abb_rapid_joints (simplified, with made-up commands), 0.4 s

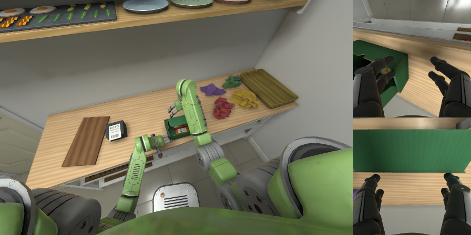R joints -12 -1 52 72 125 139 38, 559 -99 1059, 24 3 -97, -18 98 -2, 126, tips 18 -74 147, 18 74 147, -18 74 147, -18 -74 146. L joints -18 -19 11 115 163 95 92, 423 37 923, 38 -33 -87, -14 90 -40, 74, tips 18 45 147, 18 -45 147, -18 -46 146, -18 45 146. Torso joints 830. Base. Camera 101 -9 1665, 56 -7 -82, -13 -99 0
T_ROB_R: MoveAbsJ [-12.5,-0.8,51.5,71.8,125.2,138.9,38.1], v10, fine, tool0;
T_ROB_R: g_MoveTo 126.1;
T_ROB_R: Set_thumb [18.4,-74.2,146.8];
T_ROB_R: Set_index [18.4,73.9,146.8];
T_ROB_R: Set_middle [-18.4,73.7,146.5];
T_ROB_R: Set_ring [-18.4,-74.1,146.5];
T_ROB_L: MoveAbsJ [-17.6,-19.1,11.4,114.8,163.0,94.9,92.3], v10, fine, tool0;
T_ROB_L: g_MoveTo 74.2;
T_ROB_L: Set_thumb [18.3,45.0,146.6];
T_ROB_L: Set_index [18.4,-45.2,146.6];
T_ROB_L: Set_middle [-18.4,-45.8,146.5];
T_ROB_L: Set_ring [-18.4,45.3,146.4];
Set_torso [829.8];
Set_base [0.0,0.0,0.0];

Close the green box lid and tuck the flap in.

T_ROB_R: MoveAbsJ [-13.8,-12.7,54.7,79.9,121.5,141.9,37.8], v200, fine, tool0;
T_ROB_R: Set_thumb [18.4,-74.4,146.2];
T_ROB_R: Set_index [18.4,73.8,146.0];
T_ROB_R: Set_middle [-18.4,74.0,146.9];
T_ROB_R: Set_ring [-18.4,-74.1,146.2];
T_ROB_L: MoveAbsJ [-18.2,-18.4,11.4,113.6,161.5,95.9,92.6], v20, fine, tool0;
T_ROB_L: g_MoveTo 74.7;
T_ROB_L: Set_thumb [18.3,45.2,146.6];
T_ROB_L: Set_index [18.4,-45.5,146.6];
T_ROB_L: Set_middle [-18.4,-36.6,147.4];
T_ROB_L: Set_ring [-18.4,45.7,146.4];
Set_base [0.1,-0.1,0.0];
